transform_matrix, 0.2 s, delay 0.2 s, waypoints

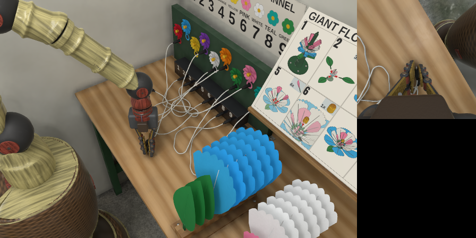R 413 -105 22, -3 -5 -100, -88 48 0, 11. Camera 179 -831 919, 32 63 -71, 88 -48 -4
matrix: -0.480 -0.877 -0.031 0.413 -0.875 0.481 -0.053 -0.105 0.061 0.001 -0.998 0.022; gripper: 0.011

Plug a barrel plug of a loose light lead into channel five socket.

matrix: -0.545 -0.838 -0.034 0.386 -0.836 0.546 -0.048 -0.132 0.059 0.002 -0.998 0.026; gripper: 0.009
